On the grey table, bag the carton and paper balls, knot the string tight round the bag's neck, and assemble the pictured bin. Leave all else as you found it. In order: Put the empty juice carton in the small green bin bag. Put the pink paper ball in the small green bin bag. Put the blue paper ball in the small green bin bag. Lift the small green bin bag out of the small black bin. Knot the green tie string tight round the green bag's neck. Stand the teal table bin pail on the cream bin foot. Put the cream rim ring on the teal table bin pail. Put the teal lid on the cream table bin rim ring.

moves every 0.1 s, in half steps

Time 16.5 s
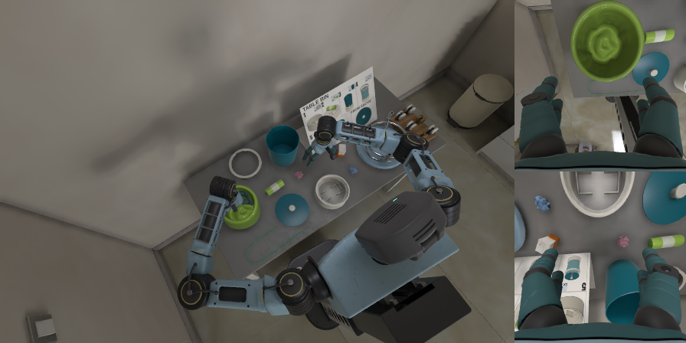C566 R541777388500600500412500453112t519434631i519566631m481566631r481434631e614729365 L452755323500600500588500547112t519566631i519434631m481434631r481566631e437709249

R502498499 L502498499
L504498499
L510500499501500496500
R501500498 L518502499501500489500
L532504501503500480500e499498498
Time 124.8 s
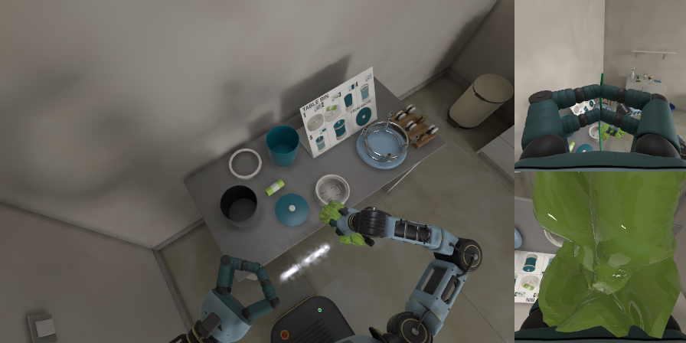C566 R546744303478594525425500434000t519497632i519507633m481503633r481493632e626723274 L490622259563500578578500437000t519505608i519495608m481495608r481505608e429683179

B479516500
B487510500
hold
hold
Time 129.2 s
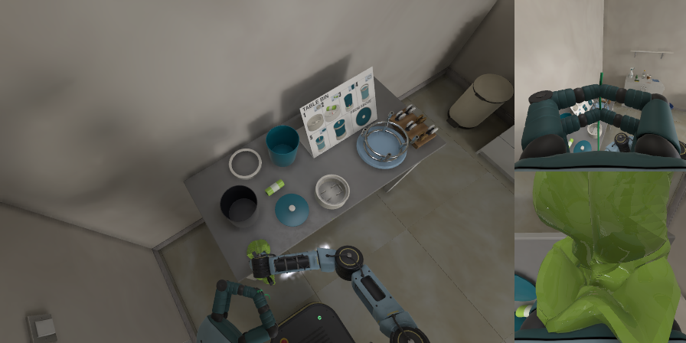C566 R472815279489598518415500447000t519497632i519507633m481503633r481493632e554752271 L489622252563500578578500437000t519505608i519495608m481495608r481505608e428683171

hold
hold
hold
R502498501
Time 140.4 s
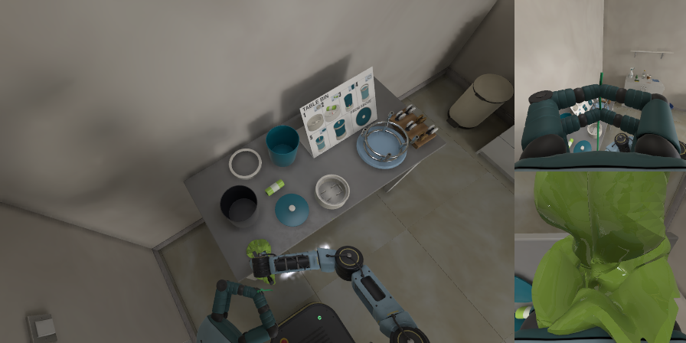C566 R472817279489598518415500447000t519497632i519507633m481503633r481493632e554753271 L489622252563500578578500437000t519505608i519495608m481495608r481505608e428683171

hold
R498496507
R492494515
R489496520501500502500
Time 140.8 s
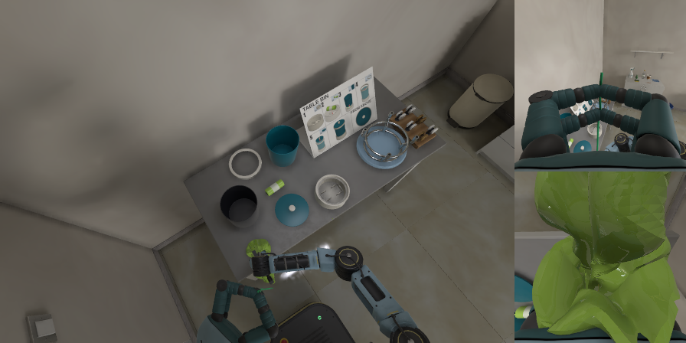C566 R471816281489598518415500447000t519497632i519507633m481503633r481493632e553752270 L489622252563500578578500437000t519505608i519495608m481495608r481505608e428683171

R489500520503500503500
R491506517505500503500
R492508517505500503500
R495506510
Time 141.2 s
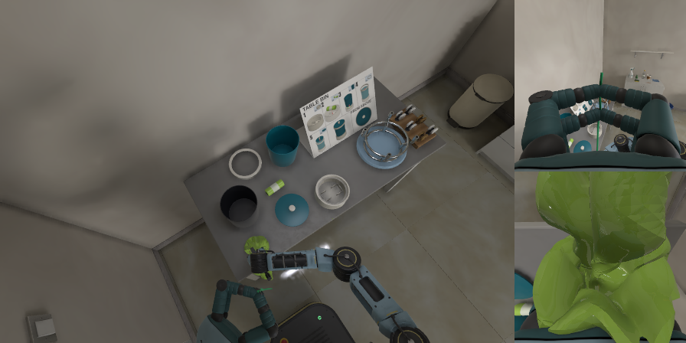C566 R469817284488597519415500447000t519497632i519507633m481503633r481493632e552752270 L489622252563500578578500437000t519505608i519495608m481495608r481505608e428683171

hold
hold
R502500499
hold
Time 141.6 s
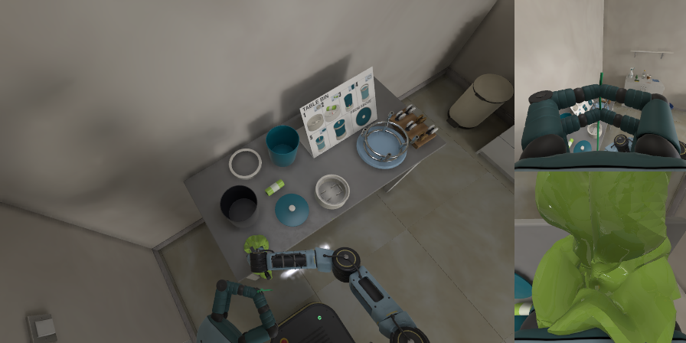C566 R469817285487597520415500447000t519497632i519507633m481503633r481493632e551752269 L489622252563500578578500437000t519505608i519495608m481495608r481505608e428683171

hold
hold
Rt500514493i500476487m500480488r500520489
Rt500496499i500495496m500499497r500502497
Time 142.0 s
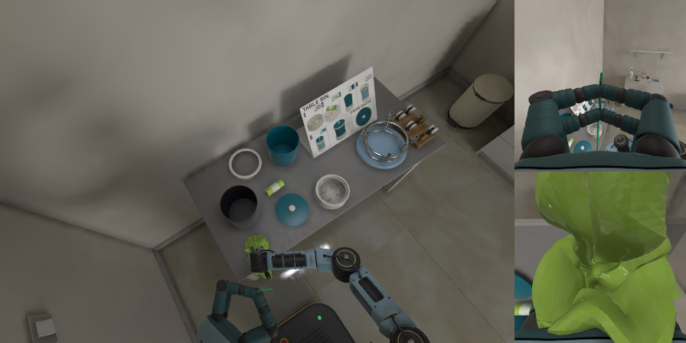C566 R469818285487597520415500447000t519497632i519507633m481503633r481493632e551752269 L489622252563500578578500437000t519505608i519495608m481495608r481505608e428683171

Rt500473502i500526500m500529501r500474501
Rt500456500i500542499m500544500r500460500
Rt500462499i500541499m500544499r500457499
Rt500476497i500526497m500529497r500464495
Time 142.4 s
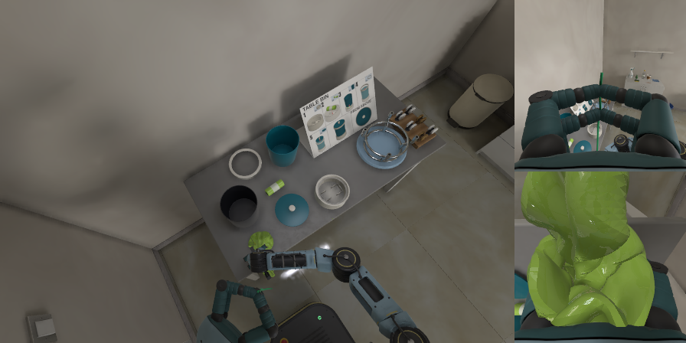C566 R469818285487597520415500447052t519465634i519533634m481531634r481468634e551752269 L489622252563500578578500437000t519505608i519495608m481495608r481505608e428683171

Rm500513497r500482496
Rr500496499
Rr500504501
hold
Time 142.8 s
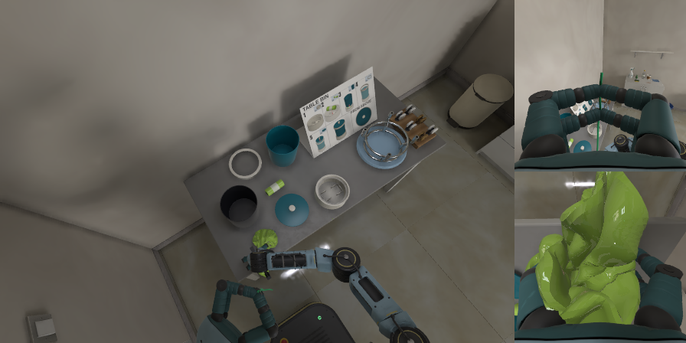C566 R469818285487597520415500447084t519450631i519550631m481551631r481446630e551752269 L489622252563500578578500437000t519505608i519495608m481495608r481505608e428683171

hold
hold
hold
hold
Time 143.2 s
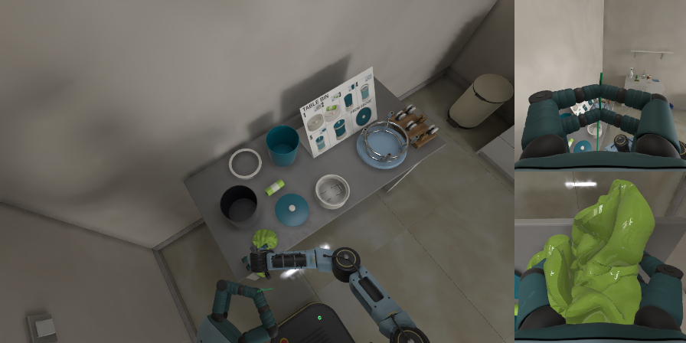C566 R469818285487597520415500447085t519450631i519550631m481551631r481449631e551752269 L489622252563500578578500437000t519505608i519495608m481495608r481505608e428683171

hold
hold
hold
hold
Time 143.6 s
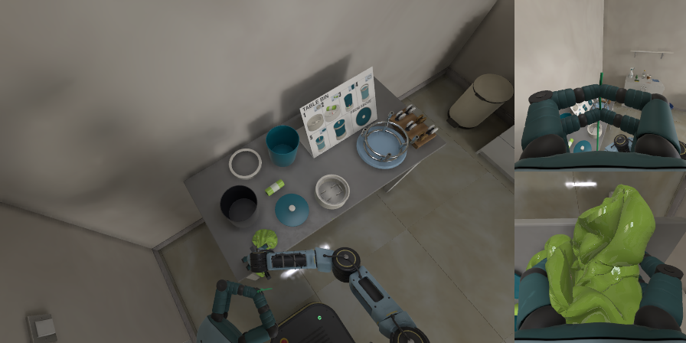C566 R469818285487597520415500447085t519450631i519550631m481551631r481449631e551752269 L489622252563500578578500437000t519505608i519495608m481495608r481505608e428683171

hold
hold
hold
hold
hold
